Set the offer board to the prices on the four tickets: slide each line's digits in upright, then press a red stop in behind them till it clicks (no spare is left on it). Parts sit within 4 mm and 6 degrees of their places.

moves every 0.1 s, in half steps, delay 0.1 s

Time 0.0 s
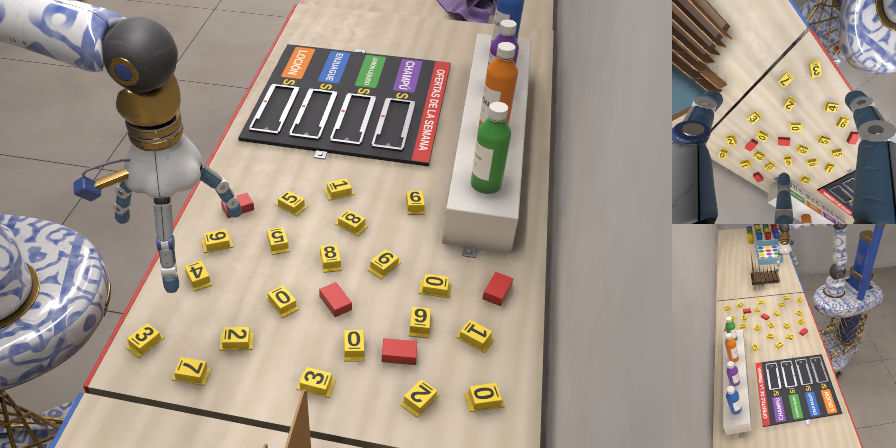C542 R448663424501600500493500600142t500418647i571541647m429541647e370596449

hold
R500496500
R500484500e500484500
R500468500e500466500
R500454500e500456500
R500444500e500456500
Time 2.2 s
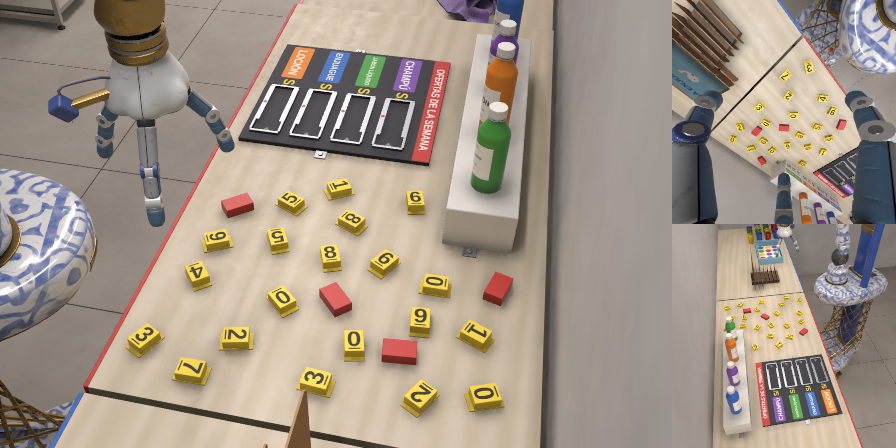C542 R448636424501600500493500600142t500418647i571541647m429541647e370569449

B505524486
B507533480
B508541476
B510547473
B511552470
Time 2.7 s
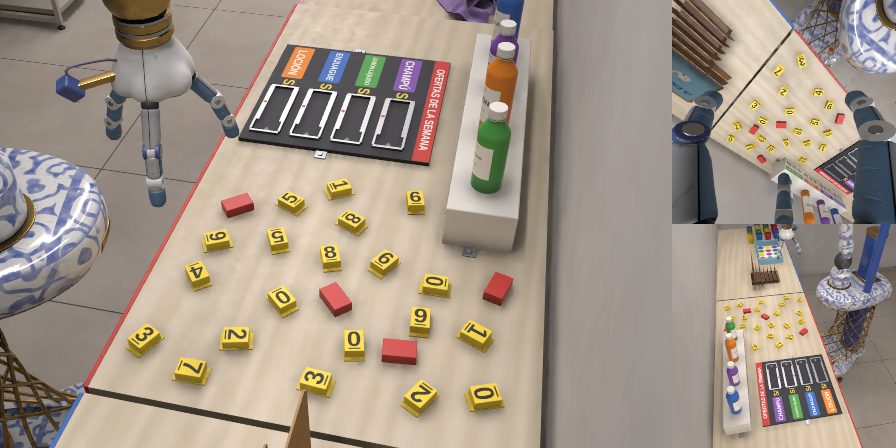C542 R448636435501600500500500600142t500418647i571541647m429541647e373569466

B513556467
B513559466
B513559466
B512558466
B512555467
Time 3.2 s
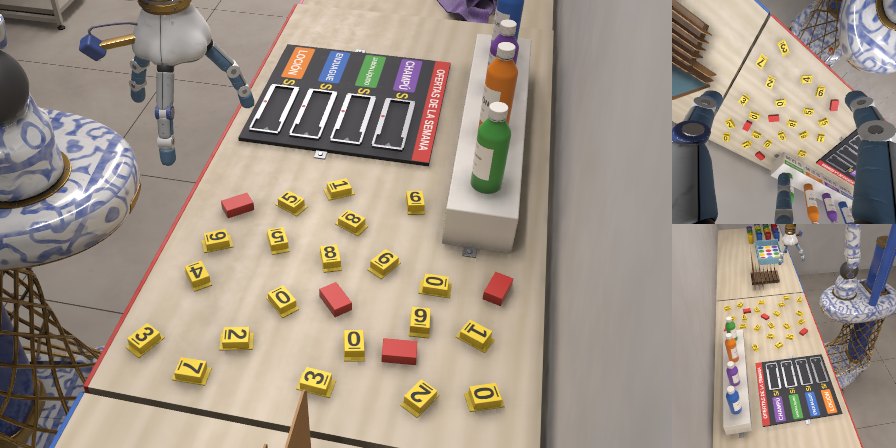C542 R451636454501600500513500599142t500418647i571541647m429541647e380569493

B511551470
B510545474
B508539477
B507531481
B505523487
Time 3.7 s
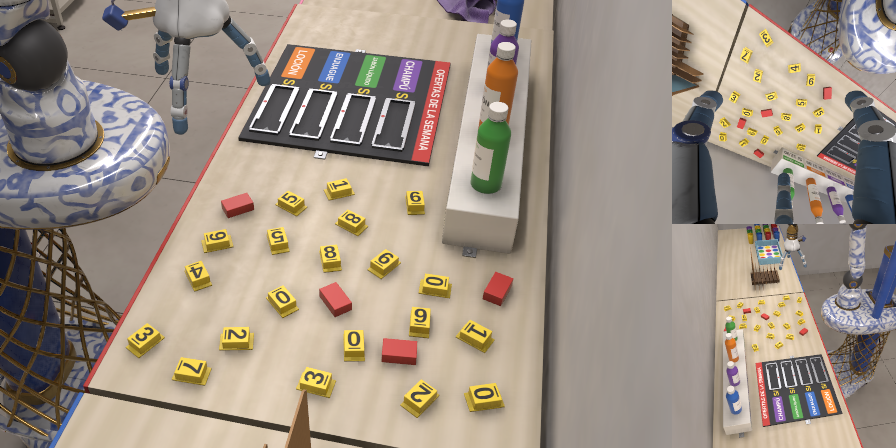C542 R455636467501600499522500598142t500418647i571541647m429541647e387569512

B503513493
hold
hold
hold
hold
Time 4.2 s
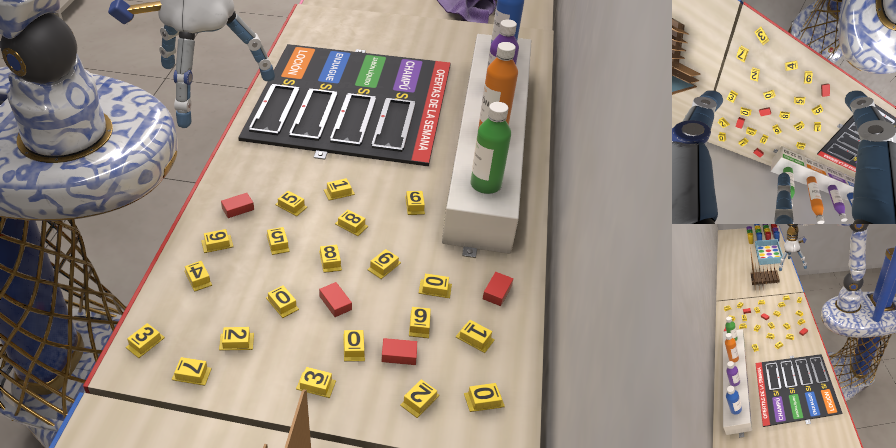C542 R455636468501600500523500597142t500418647i571541647m429541647e388569515

R500512496t500502500i499499500m501499500
R501528487500498500500t500507500i494497500m506497500
R502546480500496500500t500512500i490494500m510494500
R505560474500494500500t500511500i490495500m510495500
R505572470500492500500t500509500i491495500m509495500
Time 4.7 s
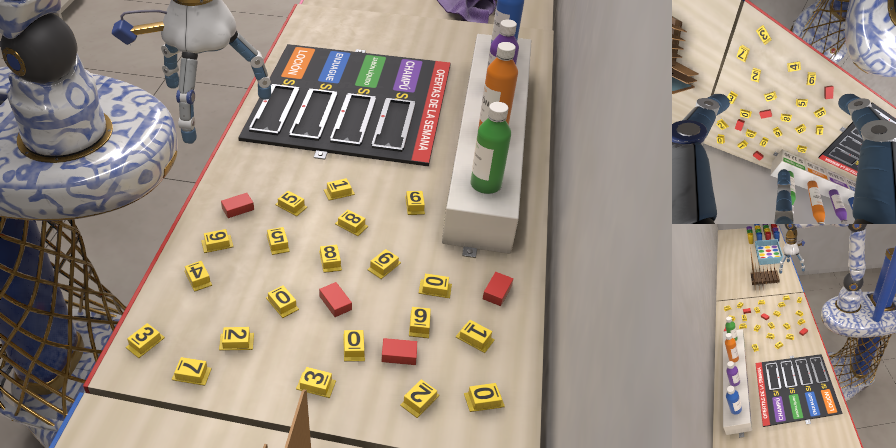C542 R456645465501600500520500598125t500430647i561535647m439535647e391570513

R505578465500492500500t500506500i491495500m509495500
R504580464499492498500t500505500i491494500m509494500
R503582464499492498500t500505500i491495500m509495500
R503582466497494499500t500506500i491495500m509495500
R505580465498494501500t500507500i491495500m509495500
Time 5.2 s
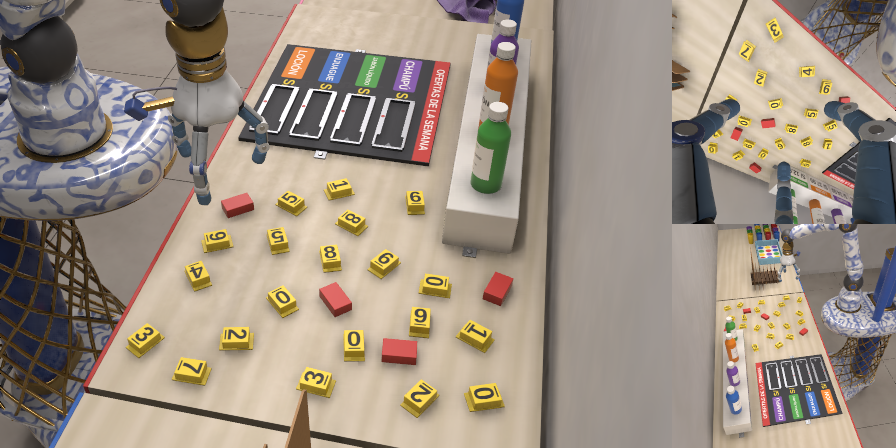C542 R457667455501600500513500599099t500439647i548528647m452528647e401573505

R505580465500492500500t500508500i491494500m509494500
R504580464499492498500t500508500i490494500m510494500
R504580464499492498500t500508500i490494500m510494500
R505580465499492498500t500508500i495497500m505498500
R505582465499494498500t500509500i496498500m504498500
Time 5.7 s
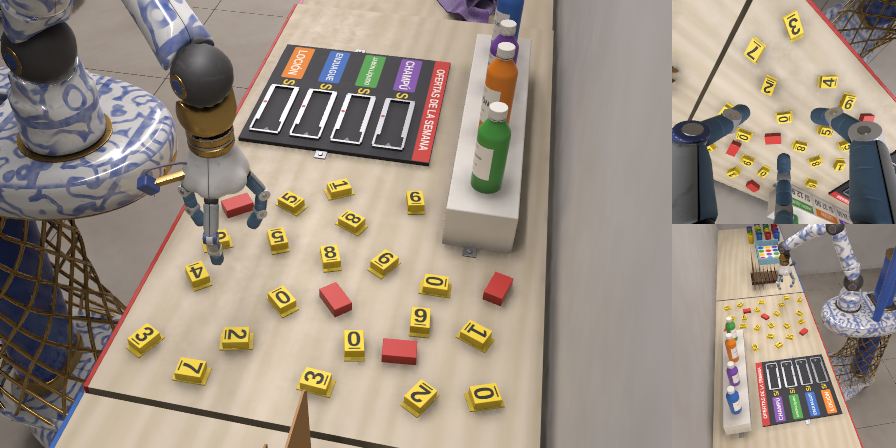C542 R459688446501600500506500600071t500451647i535520647m465520647e412579494

R505584465497494499500t500503499i498499499m502499499
R504588464498492501500t500506498i489494497m511494497
R505590465498492501500t500502500i499500500m501499500
R503578466499494498500t500505500
R503560471499494498500t500501501i502501501m498501501
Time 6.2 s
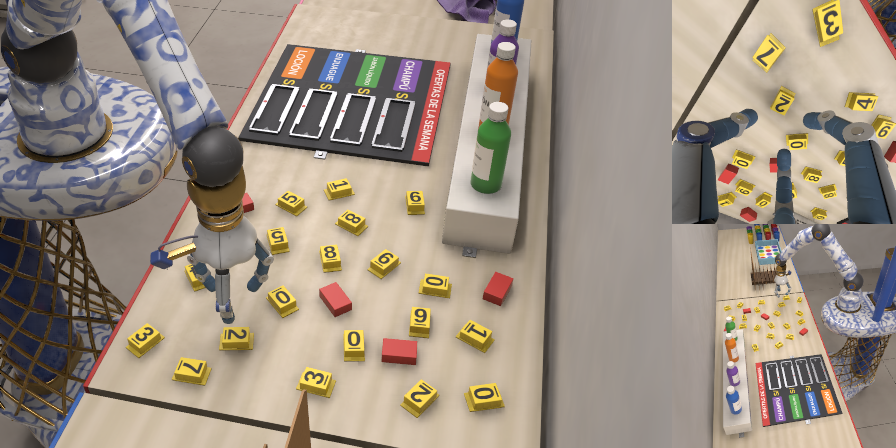C542 R460711437500600500500500600059t500459646i531518646m469518646e422591481

R503542477499494498500t500503500i502501500m498501500
R503528486
R501516493m498501500
R501508497
Ri501500500
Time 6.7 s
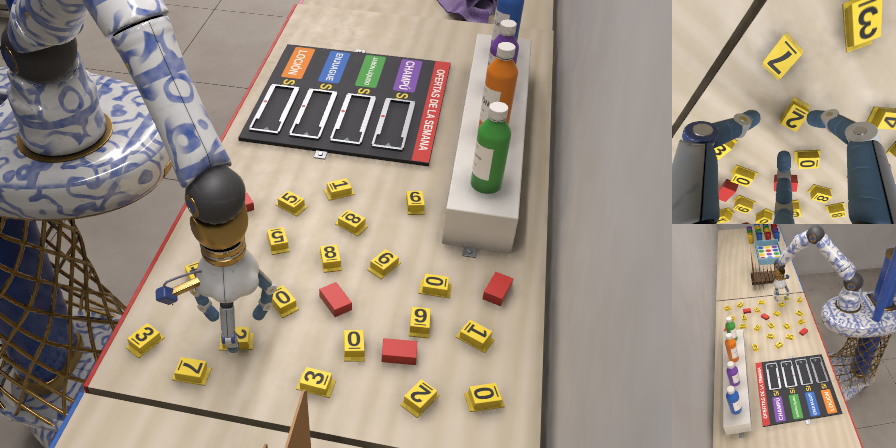C542 R461718433501600500497500600060t500461646i533519646m467519647e424596476

hold
hold
R497516503
R495534504
R497544503
R499544503
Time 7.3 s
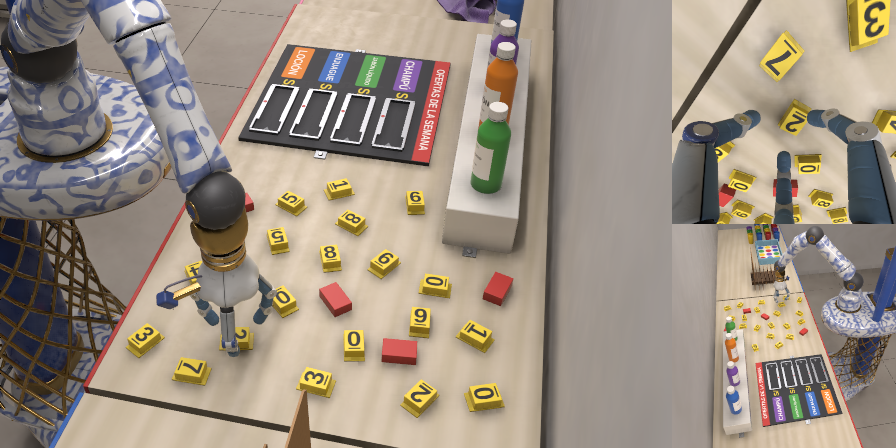C542 R460723433501600500497500600061t500461646i533519646m467519647e426599474

R500530500
R500514500
hold
hold
R500500500
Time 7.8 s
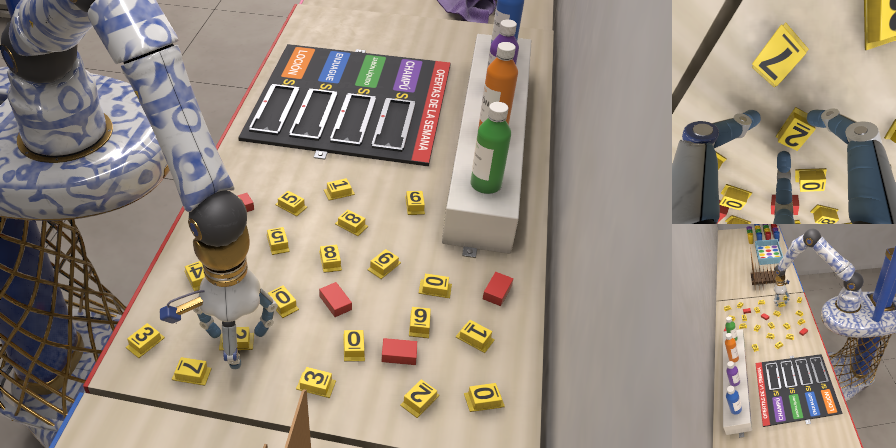C542 R460728434501600500497500600061t500461646i533519646m467519647e427601472

hold
Ri491495500m509495500
Ri492496501m508496501
Ri492496501m508496501
Ri491495500m509495500
Ri491495500m509495500
Ri491496500m509495500
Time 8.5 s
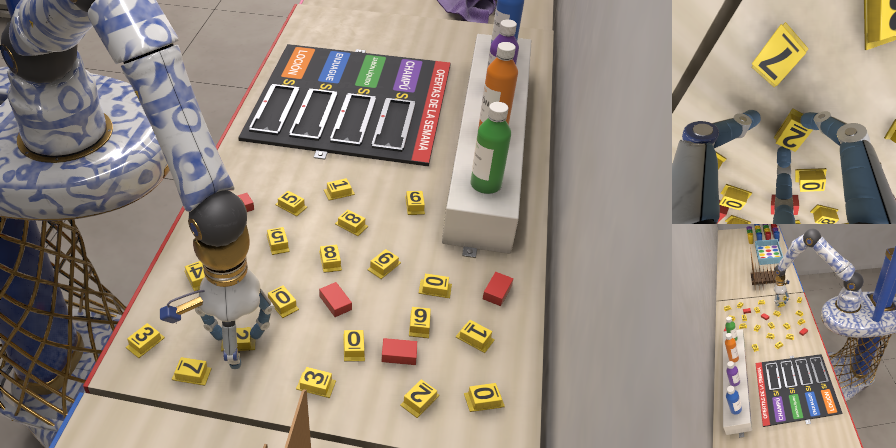C542 R460728434501600500497500600049t500461646i526514648m474514648e427601472

Ri489497499m511496499
Ri488497498m512497498
hold
hold
R502486504498502501500
R505468511
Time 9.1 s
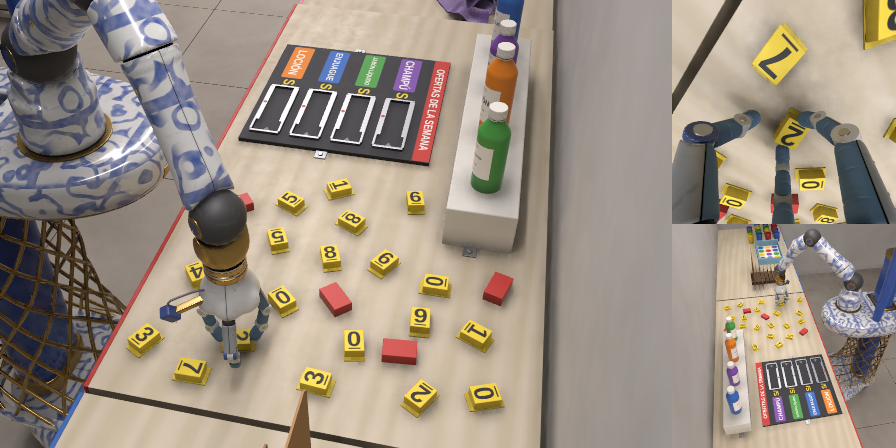C542 R460728434501600500498500600048t500461646i526512650m474512650e427601473

R518452534500502500500
R532446561500502500500e506462556
R547456587500504500500e518466568
R556472604501506502500
R561488611501508502500
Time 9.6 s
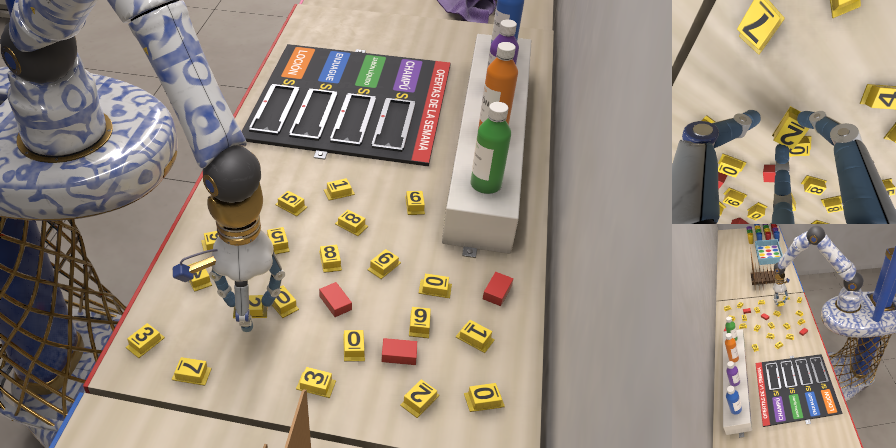C542 R468716448501600499501501600047t500461646i526512650m474512650e429592487

R560496614500508500500
R560500614500506500500
R560500614502506499500
R561500611502506499500
R559498612500508500500
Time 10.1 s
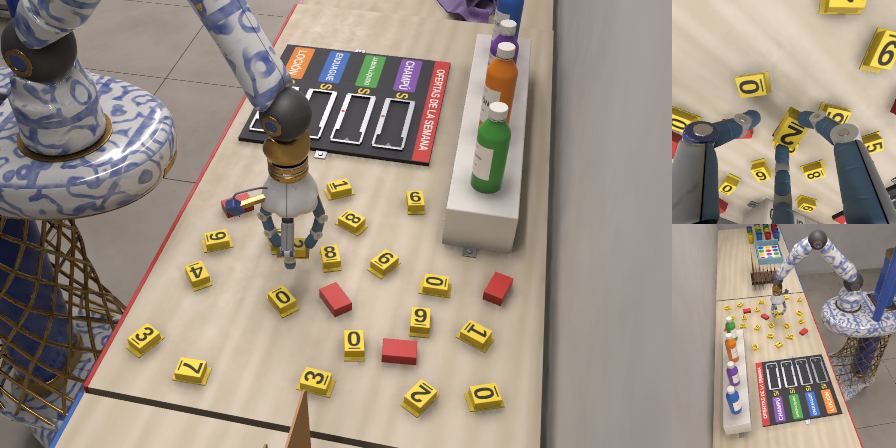C542 R484715479501600499507501600047t500461646i526512650m474512650e436591504

R560498614500508500500e528512568
R560500614500506500500e528518568
R562500613502506499500e527522565
R561500611502506499500
R561500611500506500500
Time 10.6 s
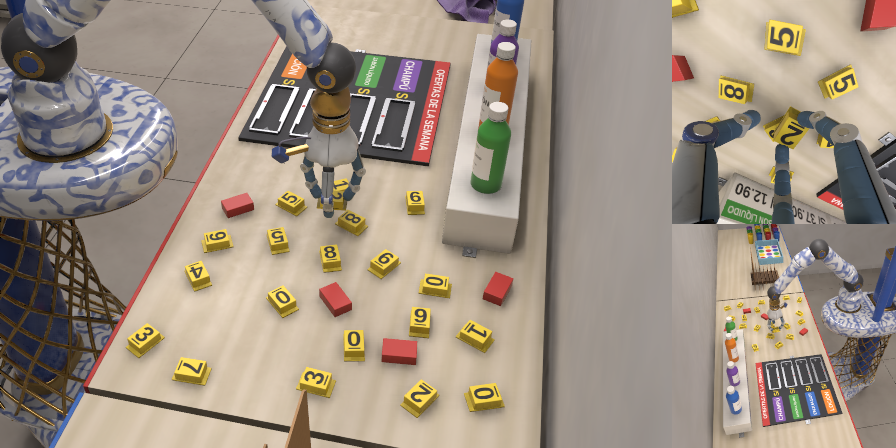C542 R499715509500600499514500599047t500461646i526512650m474512650e443596521

R560500614500506500500
R560500614501508497500
R561500611501508497500
R559500605500506500500
R555500601500506500500
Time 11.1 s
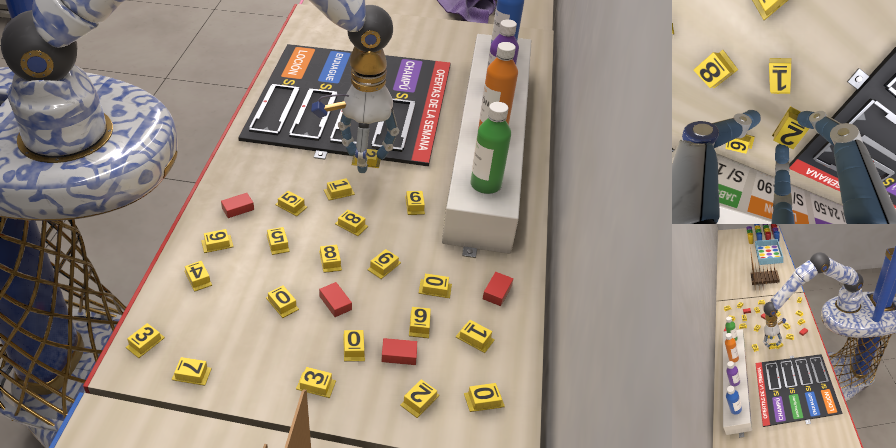C542 R515715538500600499520501598047t500461646i526512650m474512650e450607536

R545500583
R532500562501504497500
R521500539
R511500521
R506498508
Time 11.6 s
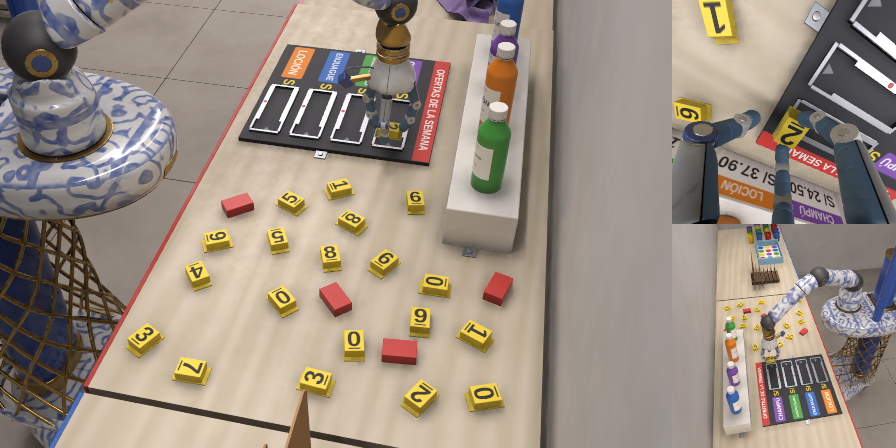C542 R524715556500600499523501597047t500461646i526512650m474512650e453615543

hold
hold
hold
hold
R498512510
R495524519
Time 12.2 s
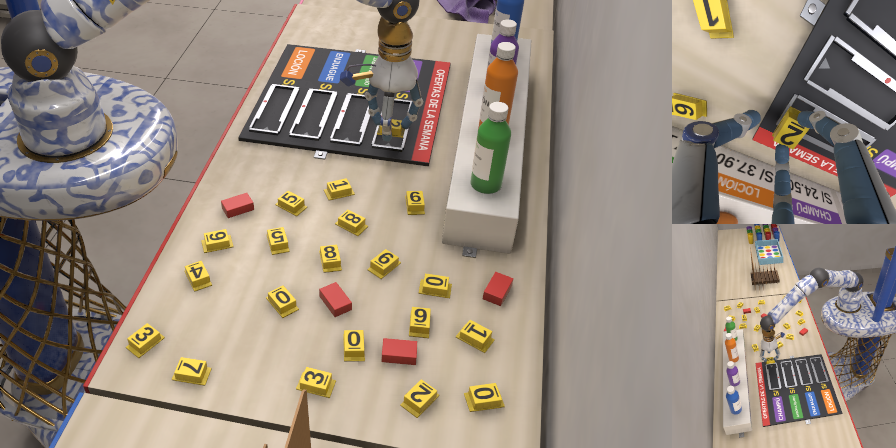C542 R524716557501600499523500597047t500461646i526512650m474512650e453616544

R497522519
hold
hold
hold
hold
R499506498
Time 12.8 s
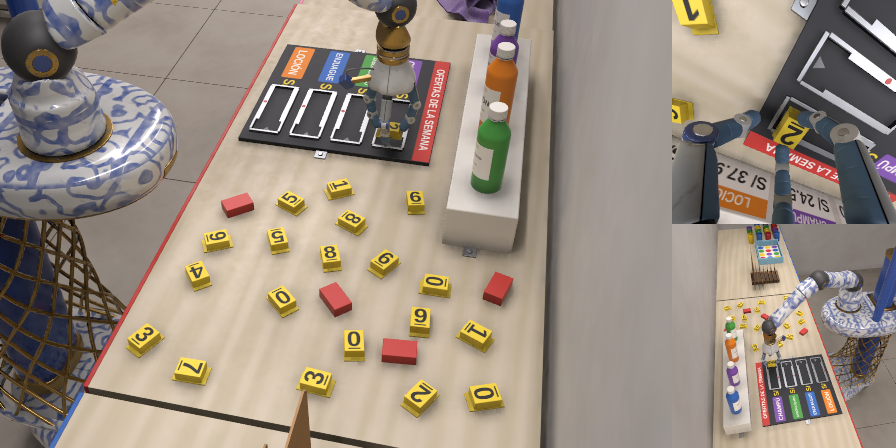C542 R524719559501600499523500597047t500461646i526512650m474512650e453617545

R499512498
R500516500
R500518500e504512509
R500518500
R500516500
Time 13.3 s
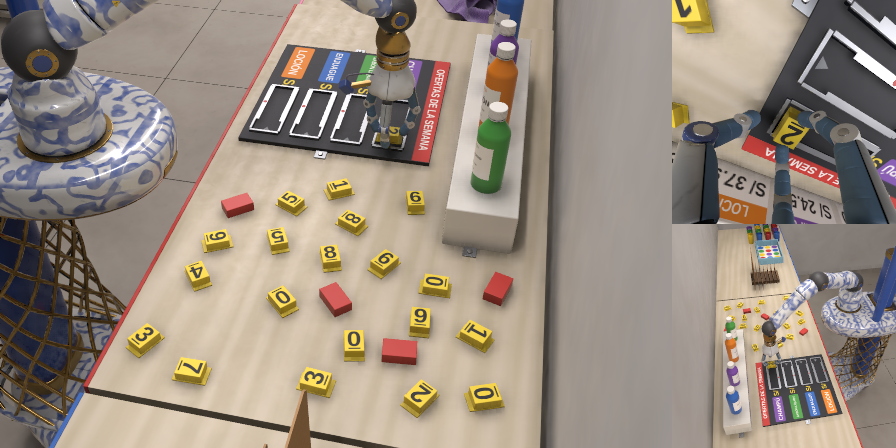C542 R524723559501600499523500597047t500461646i526512650m474512650e454620546

R500512500
R500506500
R500502500
hold
hold
R500500506
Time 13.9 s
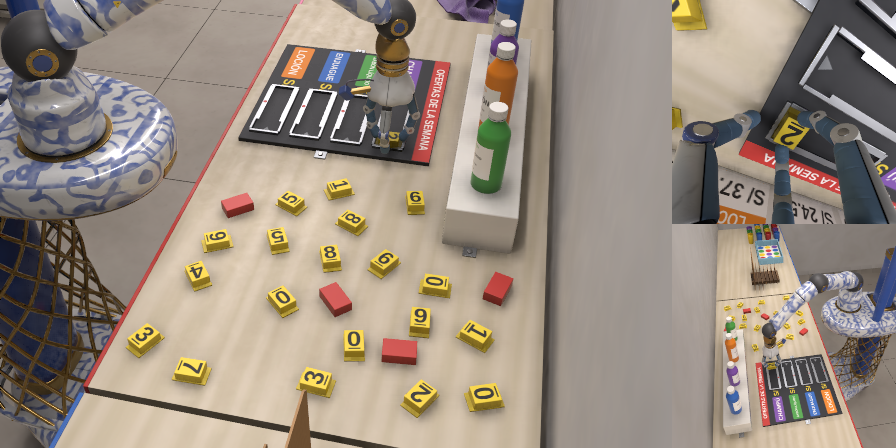C542 R524725559501600499523500597047t500461646i526512650m474512650e455621546

R502500514
R508500529
R510500539
R508500536
R506500526
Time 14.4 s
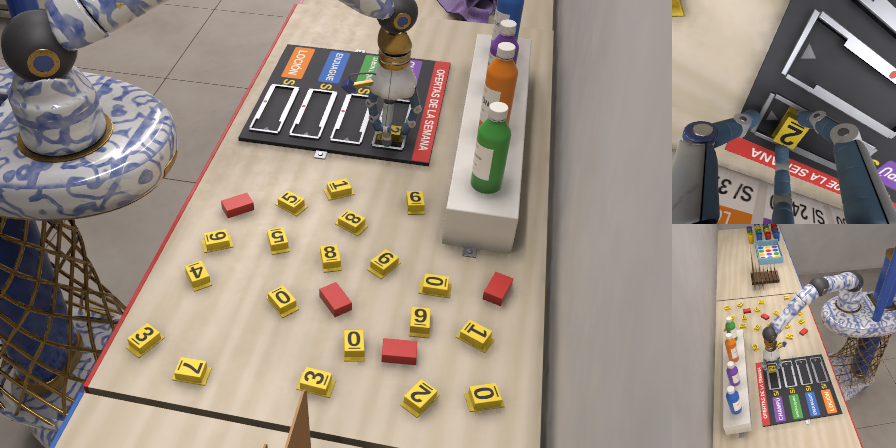C542 R526725567501600499523500597047t500461646i526512650m474512650e455624549

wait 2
R500500500
hold
Ri491499498m509499498
Ri497500499m503500499
R500498500t500499500i501500500m499500500
Rt500498500i501501500m499501500
R500494500t500497500i501501500m499501500
R499480498t500497500i502502500m498502500
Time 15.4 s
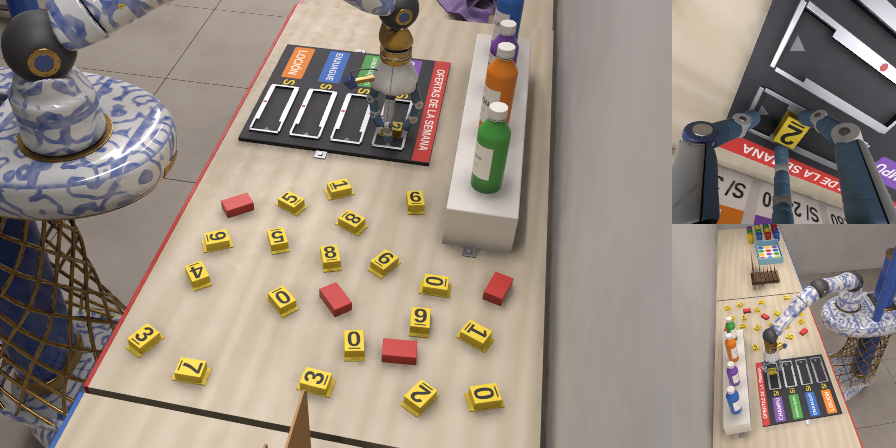C542 R526725568501600499523500597050t500460646i527512650m473512650e455625550

R493466494500502500500t500494500i504504499m496504499
R474462474501506502500t500493500i507506497m493506497
R455468454501512502500t500496500i507506497m493506497
R434480430500518500500t500500501i504504498m496504498
R419492414500520500500t500503500i501502499
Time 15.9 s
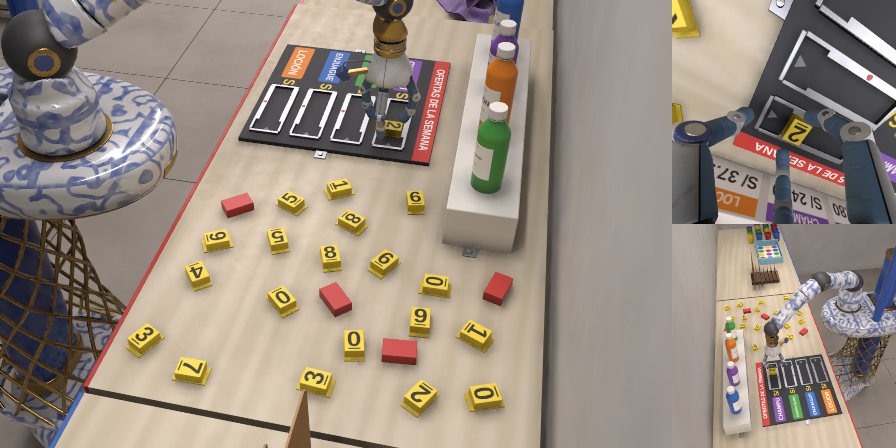C542 R520717561501600500529500596066t500453646i534518647m466518647e449611546

R412498409498522501500t500504500m500501499
R412498409499524503500t500504500e462438470
R412498409499524503500t500505500m501500500e463446468
R413500406499524503500t500505500e465452463
R412500407499524503500t500503500e466458460
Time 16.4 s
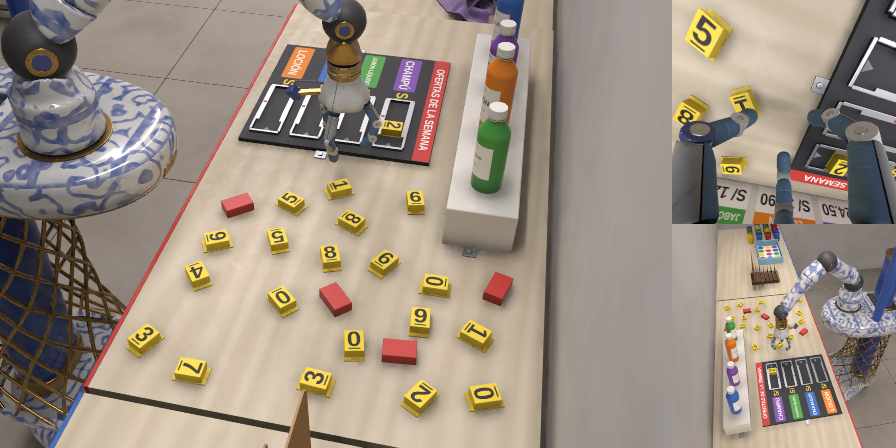C542 R497717537501600500548500588063t500459647i534519647m466519647e439594536

R414500408501524502500e467462457
R412498409500524500500
R412500409498524501500
R414500408499524503500
R414500408499522503500
